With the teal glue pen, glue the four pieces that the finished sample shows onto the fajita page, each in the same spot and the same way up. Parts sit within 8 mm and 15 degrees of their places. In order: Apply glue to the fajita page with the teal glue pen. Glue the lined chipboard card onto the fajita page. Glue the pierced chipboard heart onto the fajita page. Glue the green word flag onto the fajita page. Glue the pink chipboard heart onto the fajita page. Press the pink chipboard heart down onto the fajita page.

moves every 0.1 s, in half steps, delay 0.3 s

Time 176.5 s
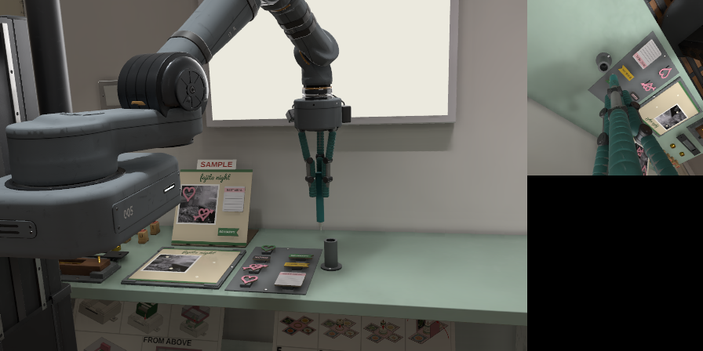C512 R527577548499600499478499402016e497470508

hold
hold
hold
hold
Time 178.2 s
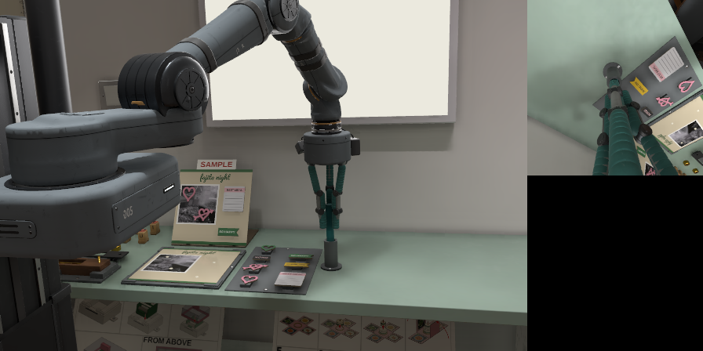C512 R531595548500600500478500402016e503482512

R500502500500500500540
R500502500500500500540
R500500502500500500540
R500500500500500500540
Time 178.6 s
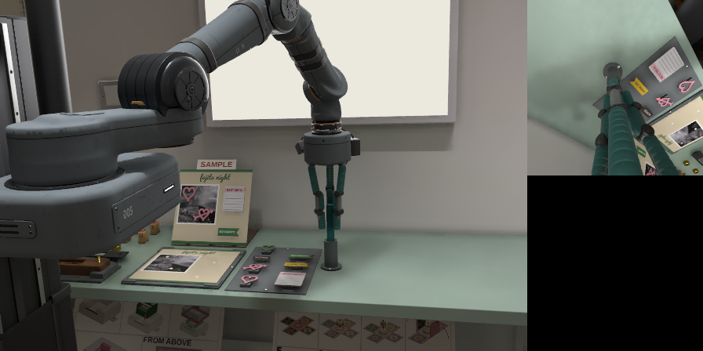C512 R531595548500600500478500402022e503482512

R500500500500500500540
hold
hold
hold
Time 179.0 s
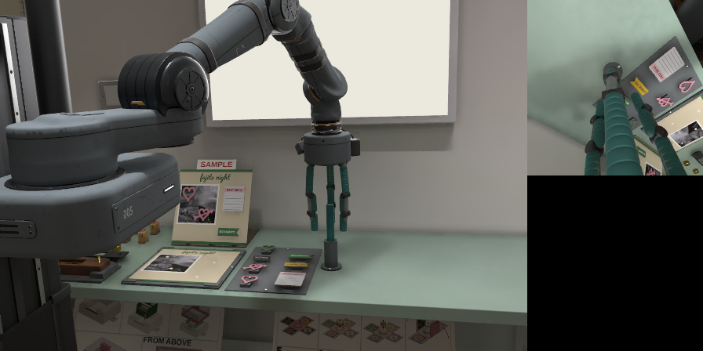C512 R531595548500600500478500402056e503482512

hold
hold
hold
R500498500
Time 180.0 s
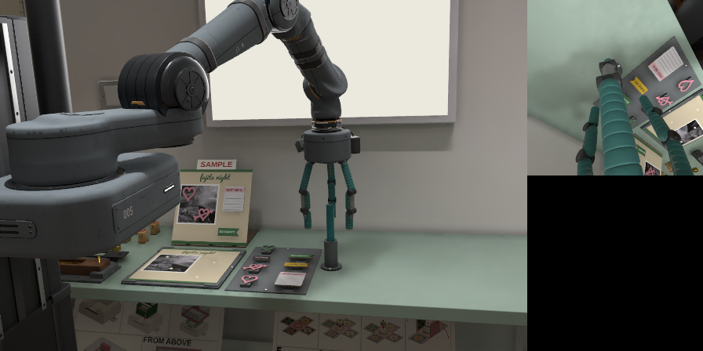C512 R531593548500600501478501402087e503481512

R457430457
R440460442
R430492433
R431526436
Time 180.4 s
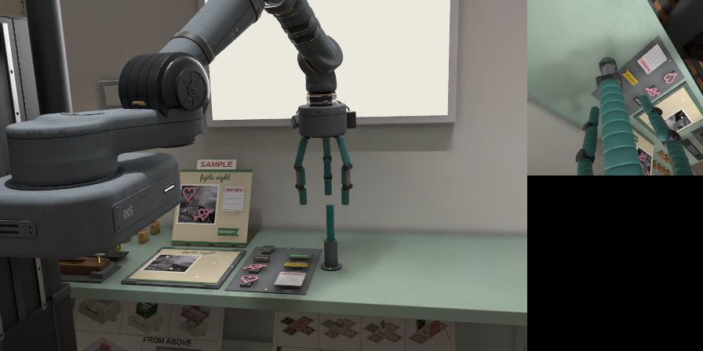C512 R527577545501600501478501402087e499471507

R440554444
R460578463
R480594481
R493596494
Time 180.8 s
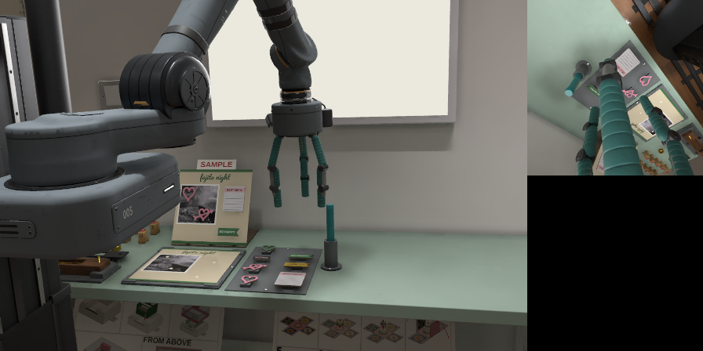C512 R515576533501600501478501402087e491459499

R499590498500500502500
R500574500
R500556500
R500538502
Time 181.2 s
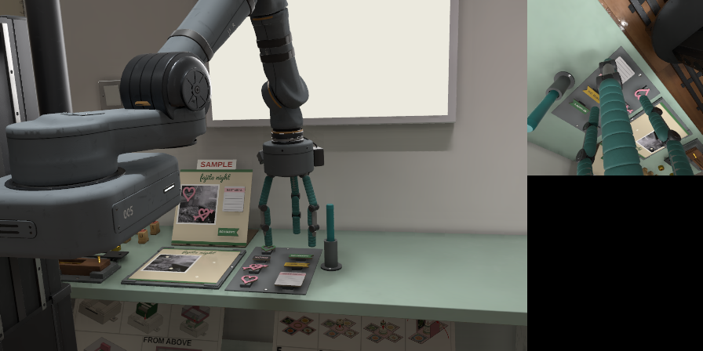C512 R509598527500600500478500402087e495468506

R500522502
R500510500
hold
R500500500
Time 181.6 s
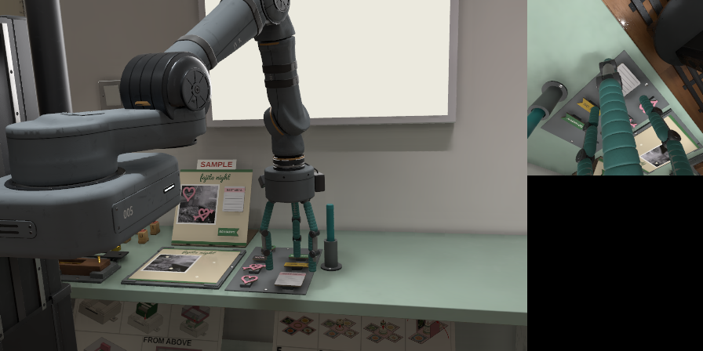C512 R509609527500600500478500402087e499478512

hold
R500500500
R493504494
R488510491
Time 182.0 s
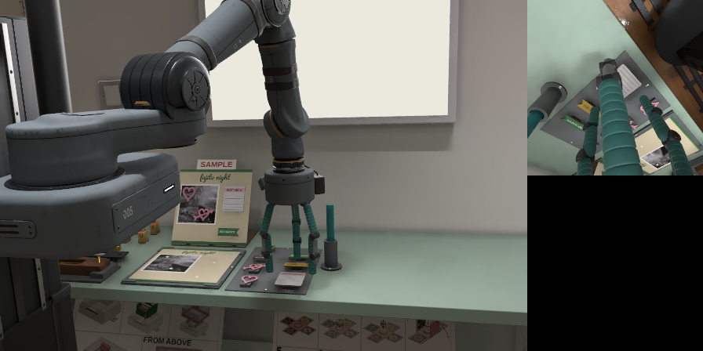C512 R509610527500600500478500402087e499479512

R491520494
R495526497
R498522500
R500512500
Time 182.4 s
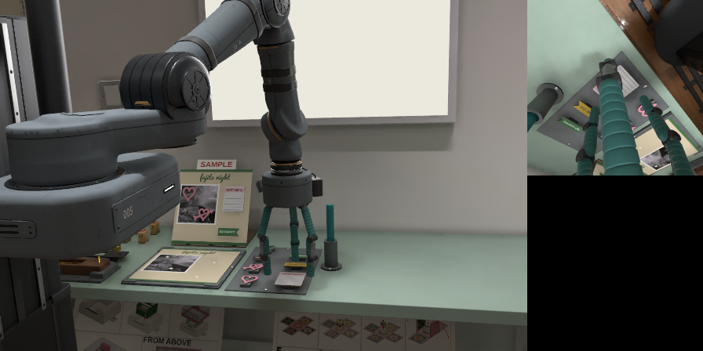C512 R508611526500600500478500402087e499480513

R500504500
R500502500
hold
hold
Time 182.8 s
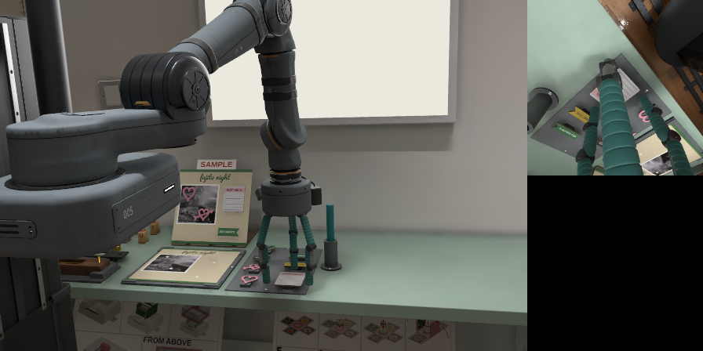C512 R507615526500600500478500402087e500483514

R500500500500500500474
hold
hold
hold
hold
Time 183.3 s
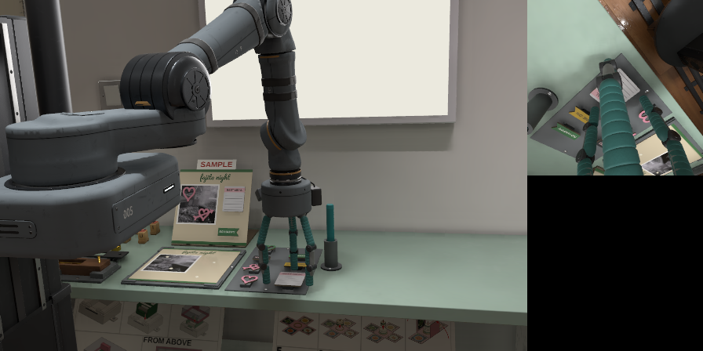C512 R507615526500600500478500402087e500484514

hold
R500498500
R500488500500500500494
R495476503
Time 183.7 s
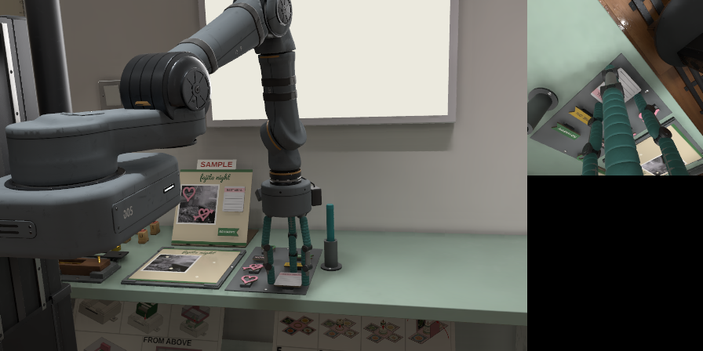C512 R507615526500600500478500402066e500484514

R478466515
R457464531
R437476548
R424492558
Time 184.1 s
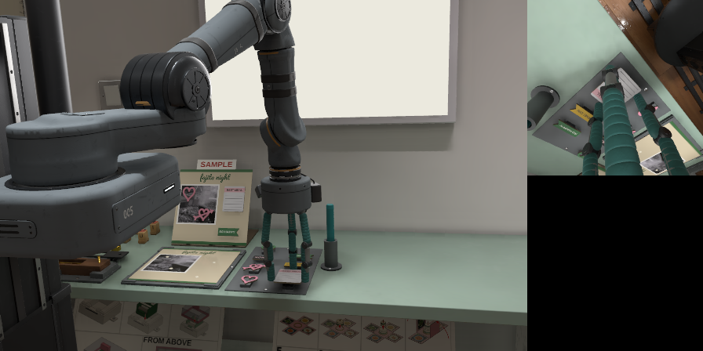C512 R507613526500600500478500402066e499481514

R419500562
R419502562
R419500561
R419500561
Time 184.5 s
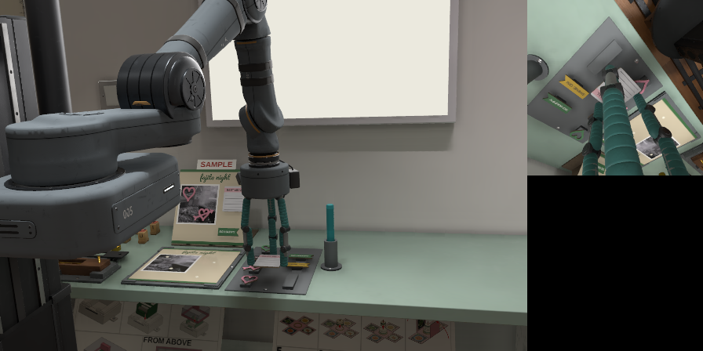C512 R497607534500600500478500402066e487477519

R424500558501500502500
R432502551
R449512539502500500500
R464522528
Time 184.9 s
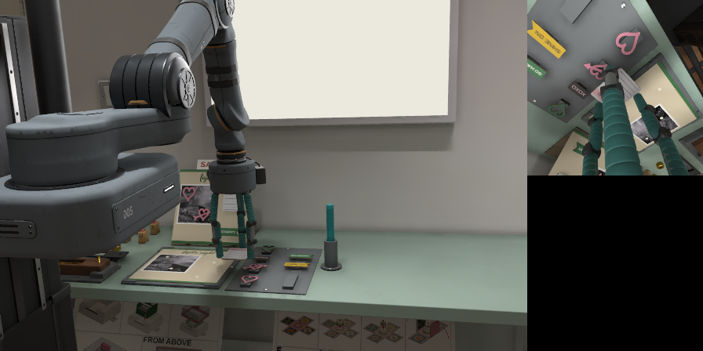C512 R477608548501600500478500402066e472478528

R482522516
R495516505
R500508500
hold
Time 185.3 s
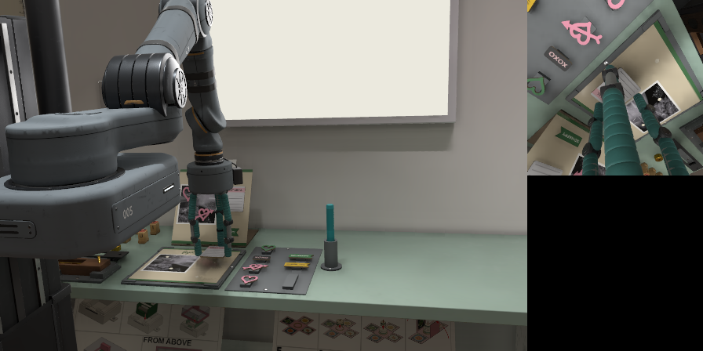C512 R465610557500600500478500402066e462482533

hold
R500506500
R500512500
R500514502
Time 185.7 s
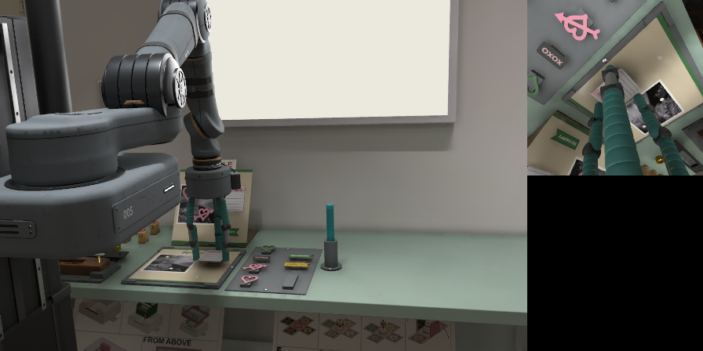C512 R465612558500600501478501402066e462484535

R498514501
R498510500
R500506500
hold
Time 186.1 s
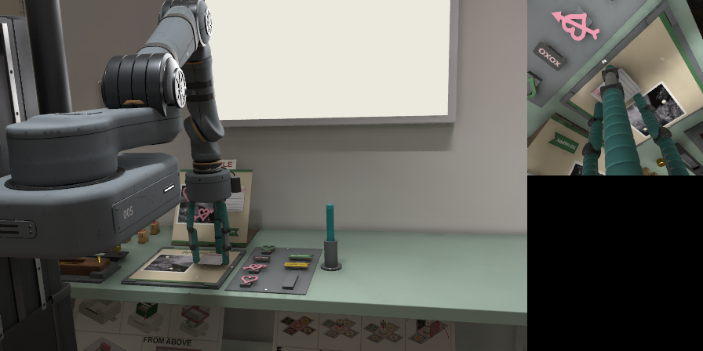C512 R464615558500600500478500402066e462486535

hold
R502500500500500500514
hold
R500498500
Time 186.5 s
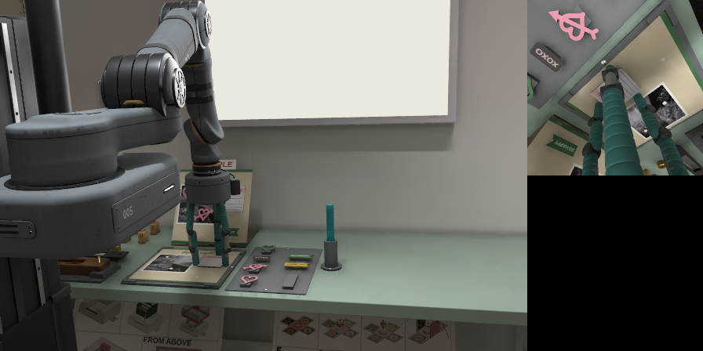C512 R464616558500600500478500402066e462487536

R500496500
R500484500
R505472497
R526458486
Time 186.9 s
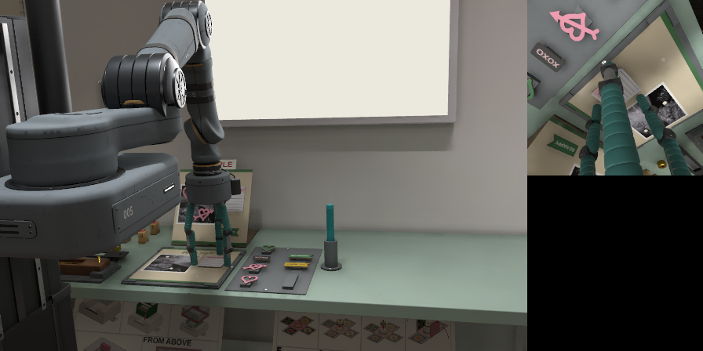C512 R464615558500600500478500402080e462487536

R552456472498502500500
R577472463
R584492459500502500500
R575506463500502502500
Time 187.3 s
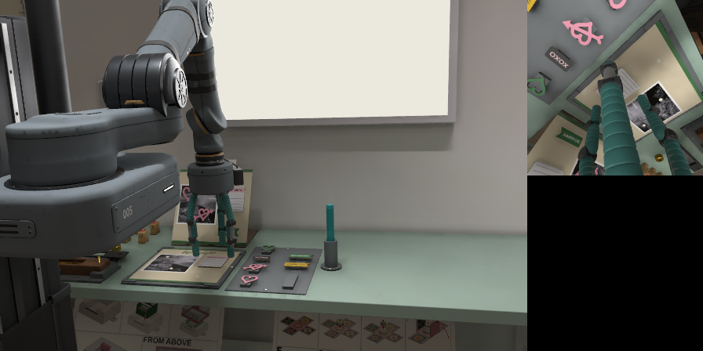C512 R468608556500600501478501402080e464481533

R558510473500502500500
R535512484
R515514491
R504510499500502500500
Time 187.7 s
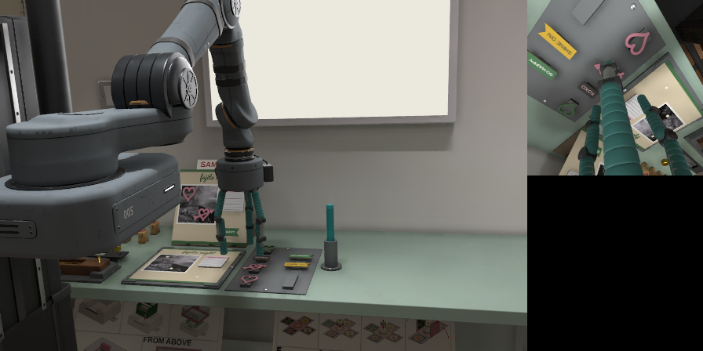C512 R483607549500600500477500403080e477478526

R502504500
hold
hold
R493504496498500500476
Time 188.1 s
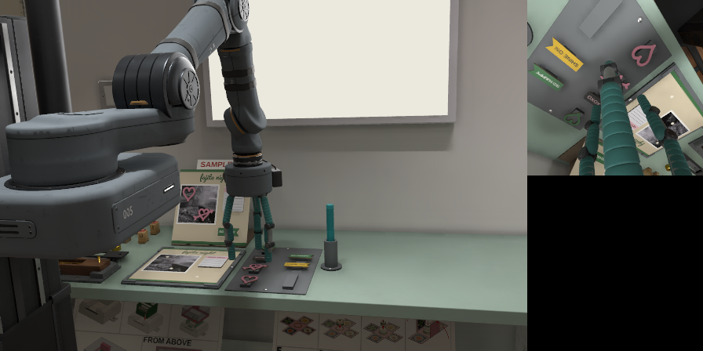C512 R488609547500600501475500403080e481480525

R488512491
R490520491
R495526495
R499522498
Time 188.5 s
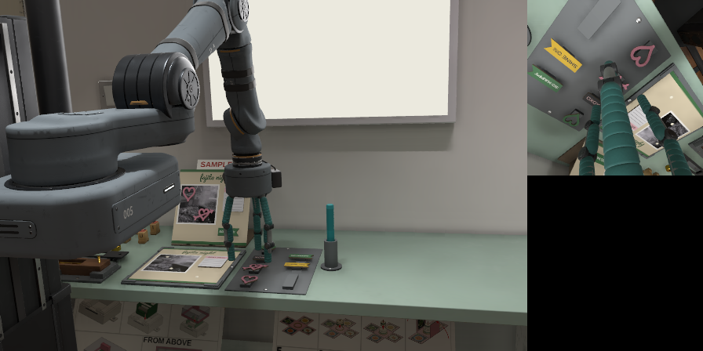C512 R487610546500600500475500403078e481480525

R500514500
hold
hold
hold
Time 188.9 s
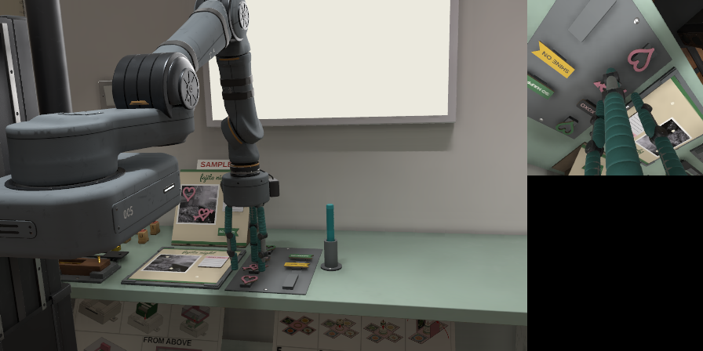C512 R486615545500600499475499403056e480484527

R500500500500500500475
hold
hold
hold
hold
